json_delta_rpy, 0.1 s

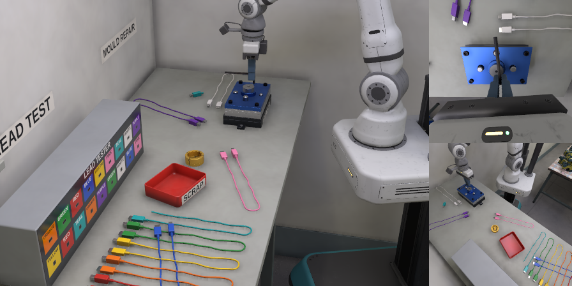R 394 -241 126, -1 1 -100, -26 -97 0, 5. Camera 700 1520 881, -9 -87 -49, -99 11 -1

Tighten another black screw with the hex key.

{"arm": {"position": {"x": 8.1, "y": 9.3, "z": 0.2}, "rotation": {"roll": -0.4, "pitch": 0.0, "yaw": 11.7}, "grip": 0.00}}
